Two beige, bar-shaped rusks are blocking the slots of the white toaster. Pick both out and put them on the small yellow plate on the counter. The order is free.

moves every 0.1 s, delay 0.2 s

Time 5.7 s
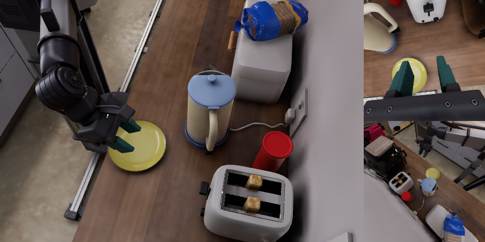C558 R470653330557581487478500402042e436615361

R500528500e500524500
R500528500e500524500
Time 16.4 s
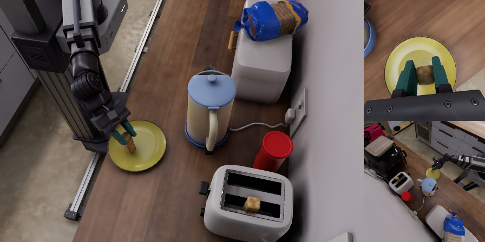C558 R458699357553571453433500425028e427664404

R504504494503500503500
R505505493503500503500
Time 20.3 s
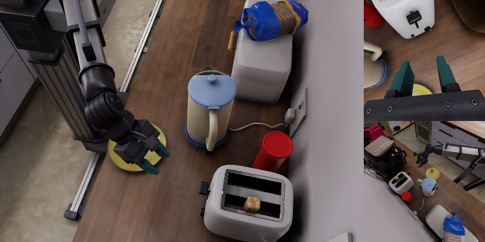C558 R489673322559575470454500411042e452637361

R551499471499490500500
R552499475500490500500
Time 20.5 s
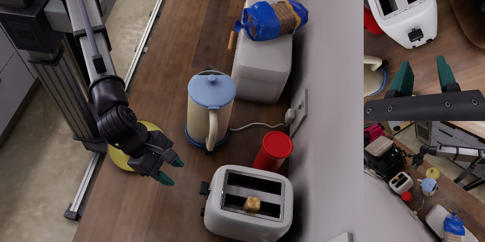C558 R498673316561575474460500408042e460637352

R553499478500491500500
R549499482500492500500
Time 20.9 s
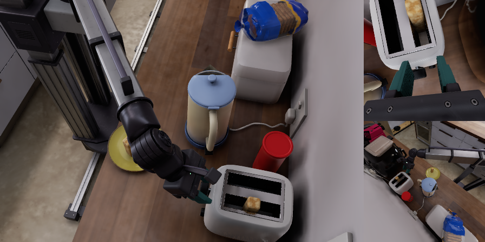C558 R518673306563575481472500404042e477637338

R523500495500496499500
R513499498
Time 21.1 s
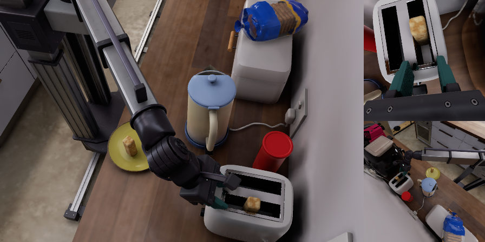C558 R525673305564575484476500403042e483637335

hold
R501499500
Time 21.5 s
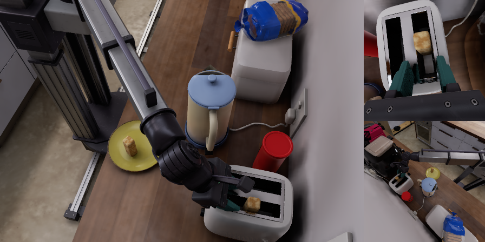C558 R529673304565575485477500403042e486637334

R506501498500499501500
R513501497
R521501495
R524501494499500501500
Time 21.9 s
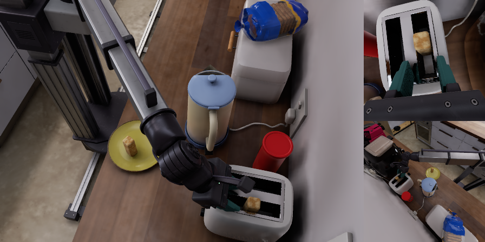C558 R530673304564575486478500402042e488637333

R523501494
R521501495500500501484
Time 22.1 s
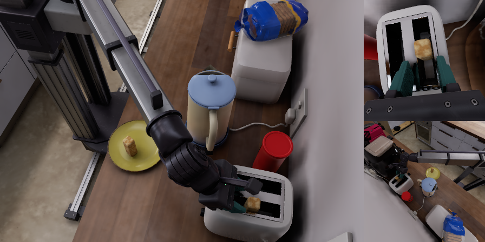C558 R534674303564575486478500402042e492637331

R516501496
R511501497
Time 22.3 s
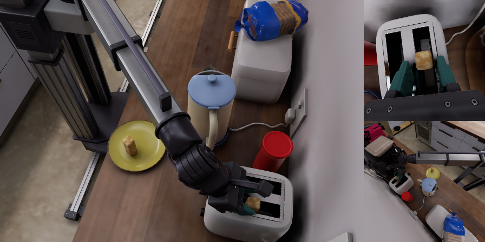C558 R538674302564576485478499402042e495637331

R506500499
hold
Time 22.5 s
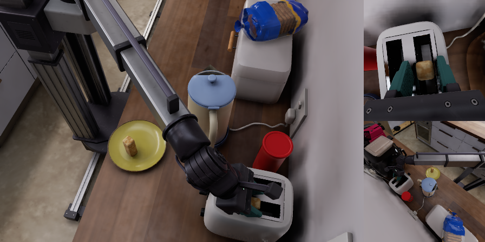C558 R542674301563576486478500402037e499637329

R501499500500500500497
hold
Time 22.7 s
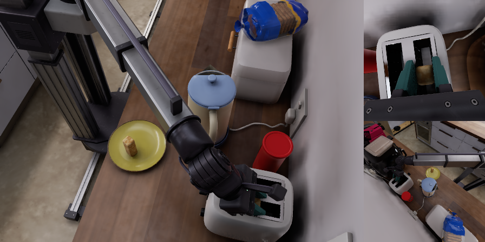C558 R543674300563576486478500402028e499637329

R500500500
hold
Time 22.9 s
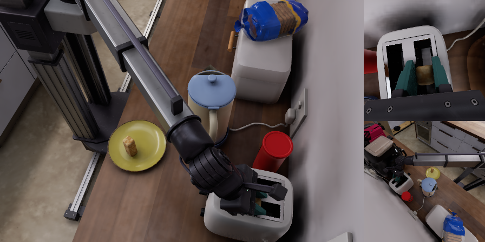C558 R543674300563576486478500402028e500637329

hold
R500498500
R500492500e500492500
R500483500e499484500
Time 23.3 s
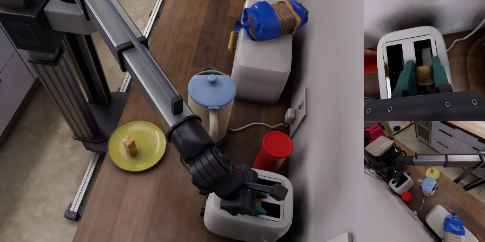C558 R543674300563576486478500402028e500637329

R500474500e498477501
R500469500e497475501
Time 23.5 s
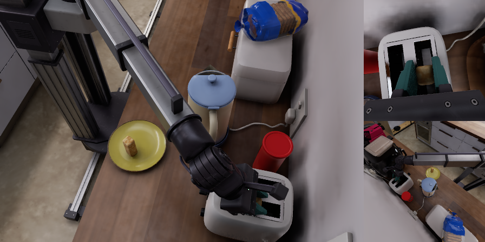C558 R543671300563576486478500402028e500634329

R500469500e497475501
R500471500e499475501
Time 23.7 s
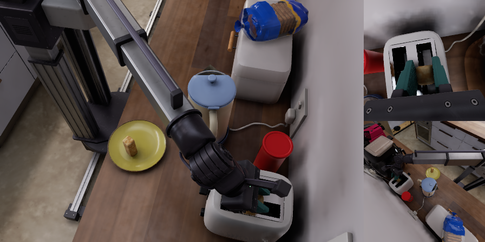C558 R543666300564575486478500402028e499629329

R500476500e501475500
R500484500e502482500
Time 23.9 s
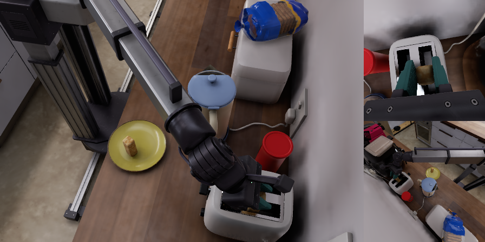C558 R543660300565575486478500402028e499624329

hold
hold
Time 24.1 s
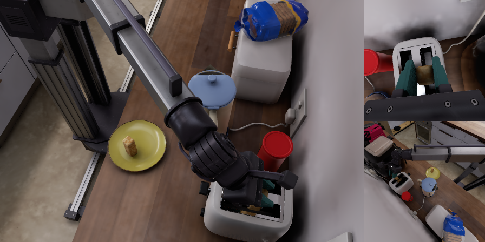C558 R543656300563576486478500402028e500619329

R498501501
R487500503500501500500
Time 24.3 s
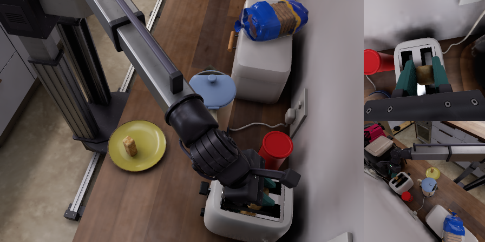C558 R543656300563576486478500402028e500619329

R474499506500503500500
R460499510499506499500
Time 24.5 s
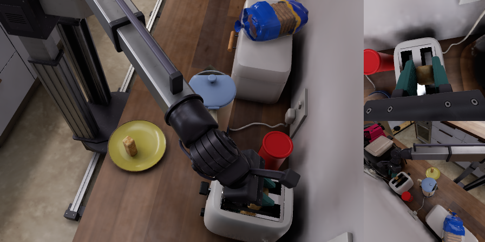C558 R541657301563576485478500402028e498619330

R452499514499507499500
R449499518499508499500
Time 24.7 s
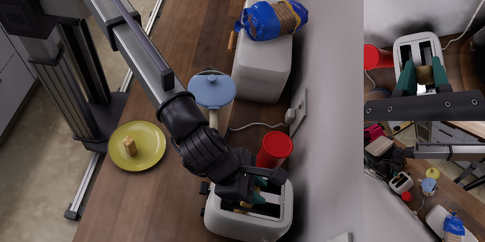C558 R534656302563576483474500403028e492619333

R448499520500508499500
R450499523500508499500
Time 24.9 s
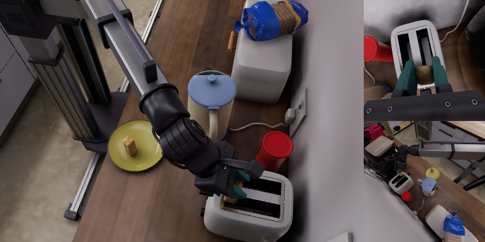C558 R524656306563575479469499405028e482619338

R451499526500507499500
R453499529500507500500
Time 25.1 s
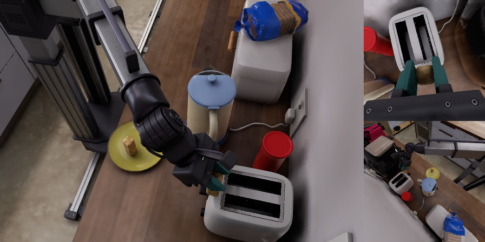C558 R514656310562575476464499407028e474619345

R455499531500508500500
R457499534499508499500
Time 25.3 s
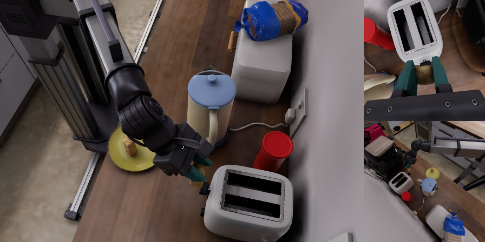C558 R505655316561574473460499408028e465619352

R459499537499508499500
R461500539500508499500
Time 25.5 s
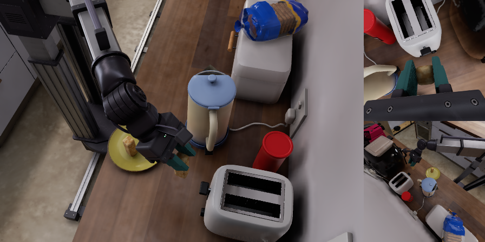C558 R496655323560574469455499411028e458619361

R465499541500507500500
R468499543500507500500
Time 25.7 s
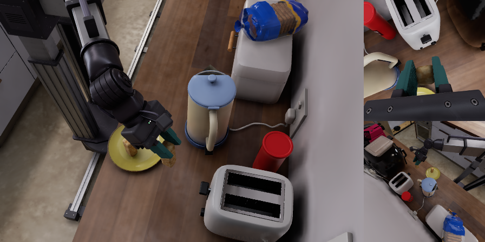C558 R488655330559573465450499413028e451619371

R469499545500508499500
R472499547500508499500
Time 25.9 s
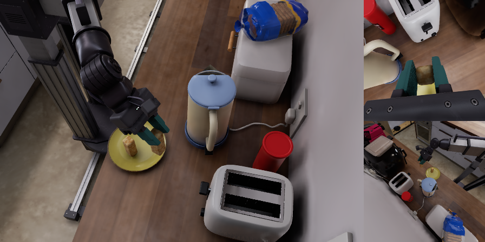C558 R482655339557573462446499416028e446619381

R475499548500508499500
R480499544500506500500
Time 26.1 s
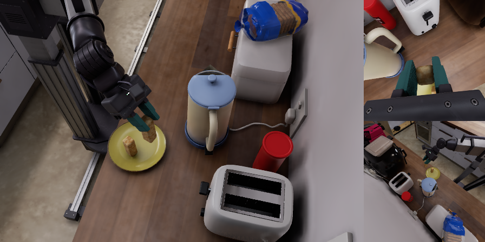C558 R476655348556572459441500419028e441619391

R483499538500505500500
R488500529500504500500
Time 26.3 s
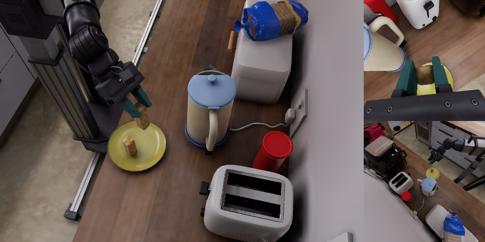C558 R472654357554572456437500422028e438619402

R492500521500504500500
R497500511
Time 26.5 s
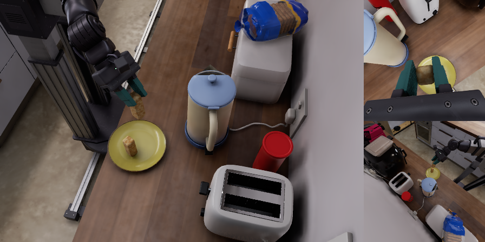C558 R469654363553572455435500424028e435619409

R499500504
hold
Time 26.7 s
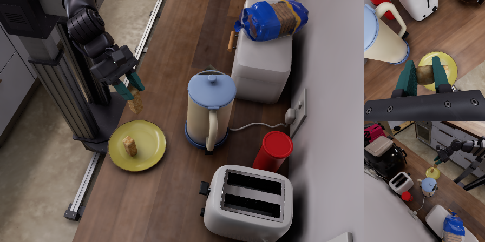C558 R469654366552572453433500425028e435619412

hold
R500502500
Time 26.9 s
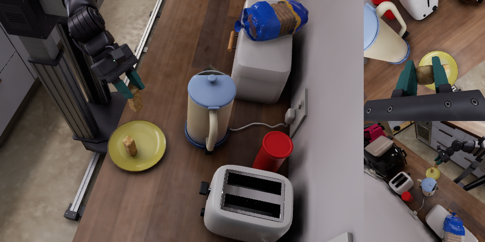C558 R469654366552572453433500425028e435619412

R500506501e499506500
R500512500e499512500
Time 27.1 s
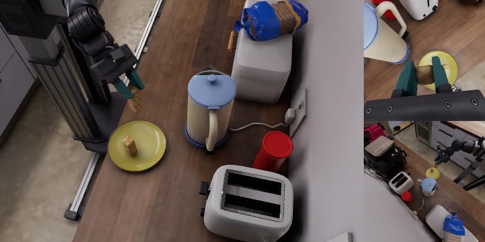C558 R469654366552572453433500425028e435619412

R500518500e500518500
R500524500e500522499
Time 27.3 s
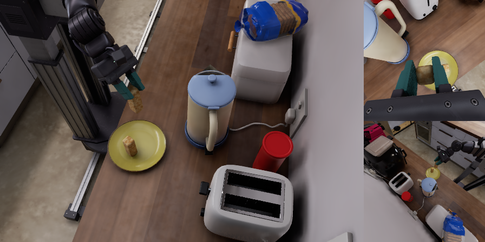C558 R468656366552572453434500425028e435621412

R500530500e501524498
R500532500e502525498
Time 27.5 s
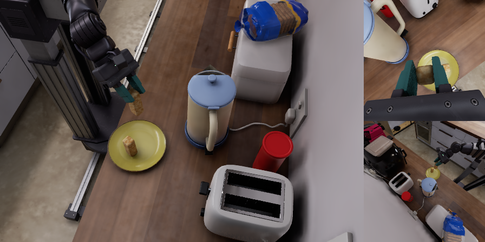C558 R468660366552572454434500425028e435625412

R500529500e501525499
R500529500e500525500
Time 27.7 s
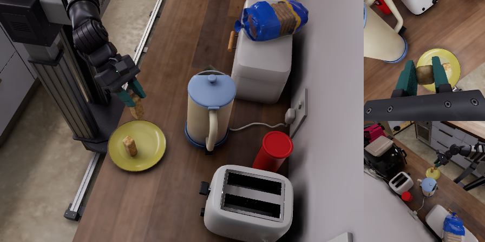C558 R469666366551573454434500425028e435631412

R500528500e500524500
R500529500e500524499
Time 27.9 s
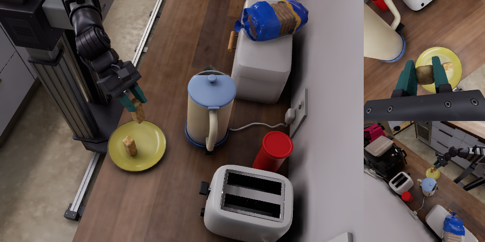C558 R469671366551573454434500425028e435636412

R500528500e500525500
R500529500e500525500
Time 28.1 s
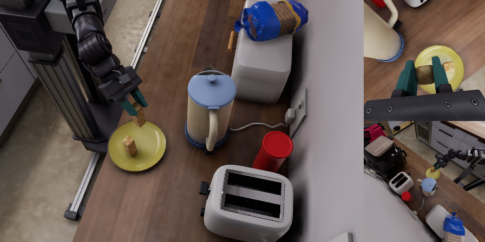C558 R469676366551573454434500425028e435641412

R500529500e500525499
R500529500e500525500
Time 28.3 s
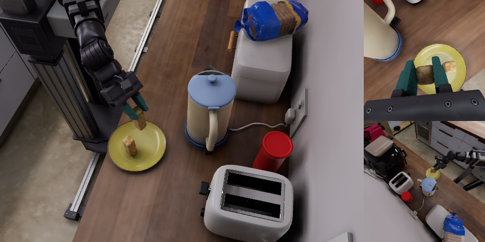C558 R469681366551573454434500425028e435646412

R500529500e500525500
R500528500e500525500
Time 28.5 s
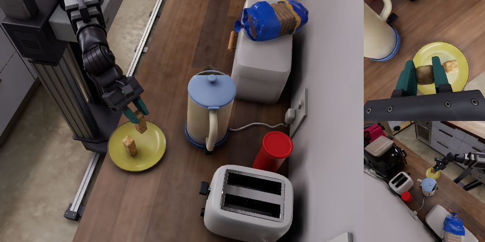C558 R469686366551573454434500425028e435651412

R500527500e499524500
R500524500e498525501
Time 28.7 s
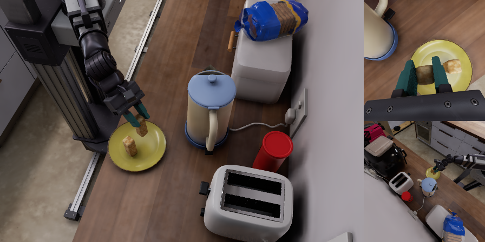C558 R469690366551573454434500425028e435653412

R500519500e498522502
R500511500e498513501
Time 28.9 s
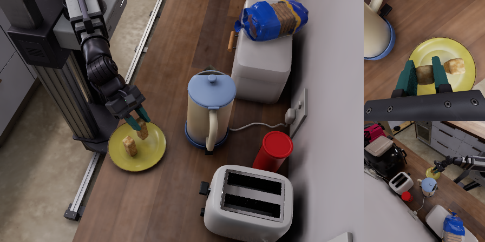C558 R469696366551572454434500425028e435660412

hold
hold
